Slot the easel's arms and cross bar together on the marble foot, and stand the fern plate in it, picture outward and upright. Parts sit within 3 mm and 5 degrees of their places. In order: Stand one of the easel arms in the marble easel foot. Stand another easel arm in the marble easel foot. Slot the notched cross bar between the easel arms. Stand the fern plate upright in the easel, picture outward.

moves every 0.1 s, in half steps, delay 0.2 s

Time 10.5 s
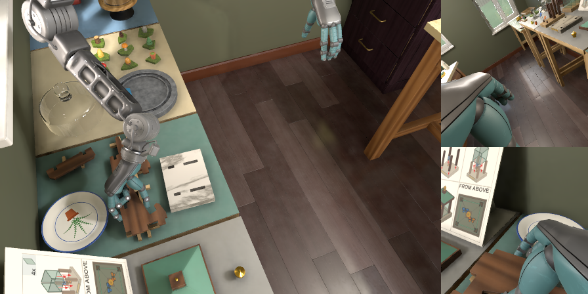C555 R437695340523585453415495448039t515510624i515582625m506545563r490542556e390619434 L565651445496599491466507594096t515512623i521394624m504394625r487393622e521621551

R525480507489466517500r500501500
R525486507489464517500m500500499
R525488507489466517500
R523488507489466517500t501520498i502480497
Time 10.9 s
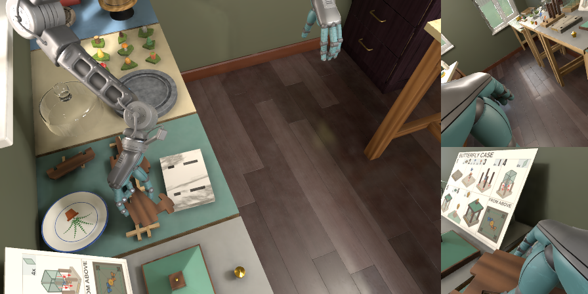C555 R442690341524585452432480430038t515510624i515582626m506545563r490543556e384616433 L565651445496599491466507594096t515512623i521394624m504394625r487393622e520621551

R525486507490466518500
R523486507490466518500e476478474
R525488507491466516500
R523490507490466518500
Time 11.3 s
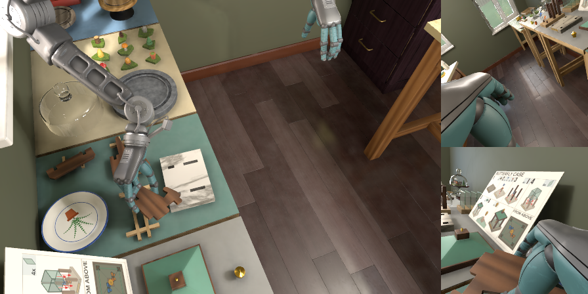C555 R447687343525584452455467417038t515510624i515581625m506545562r490543556e380612429 L565651445496599491466507594096t515512623i521394624m504394625r487393622e520621551

R522488509490466518500t501520498i502481498
R524488509492466519500
R523488507492466519500
R525488505490466520500e486478462
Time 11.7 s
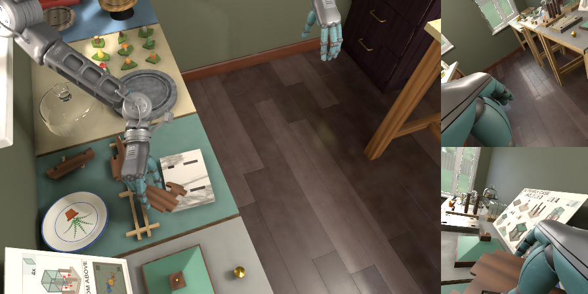C555 R452685344525585454482457412038t515510624i515582626m506545562r490543556e376608424 L565651445496599491466507594096t515512623i521394624m504394625r487393622e520621551

R523490507492466521500t501521498i502480497e489476461
R523490507492468521500e491476462
R525490507492468521500
R527488506492468521500
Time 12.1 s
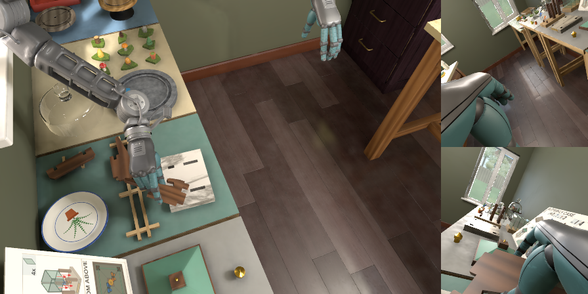C555 R458683346524586454510451413038t515510625i515582626m506545562r490543556e374603416 L565651445496599491466507594096t515512623i521394624m504394625r487393622e520621551

R525488507493466523500t501522497i501479497
R525490507493468523500
R525492507491468522500t502522497
R525492507492468521500
